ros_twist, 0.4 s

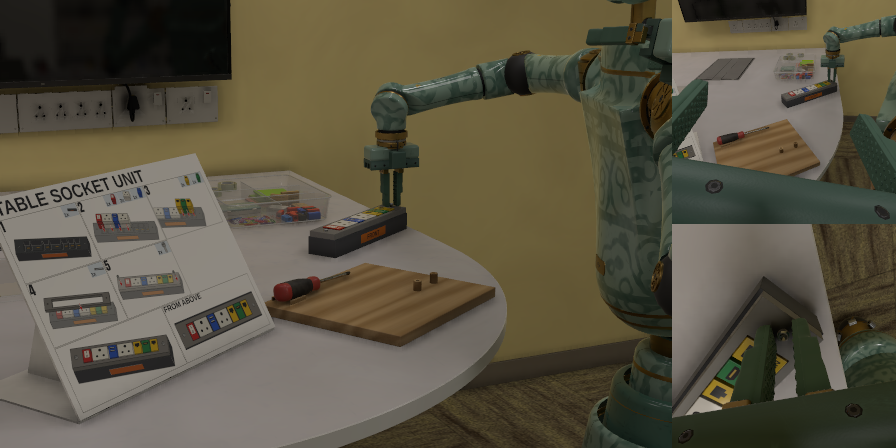R 481 -528 62, -2 0 -100, -95 -32 2, 14. L 221 306 445, 53 -85 -7, -82 -48 -30, 110. Base. Camera 607 1715 545, 0 -97 -23, -100 0 0

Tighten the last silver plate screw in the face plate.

right_twist: {linear: {x: 0.000, y: 0.000, z: -0.001}, angular: {x: 0.02, y: 0.01, z: 1.97}}
right_gripper: {position: 0.014}
left_twist: {linear: {x: 0.000, y: 0.000, z: 0.000}, angular: {x: 0.00, y: 0.00, z: 0.00}}
left_gripper: {position: 0.110}
cmd_vel: {linear: {x: 0.000, y: 0.000}, angular: {z: 0.000}}
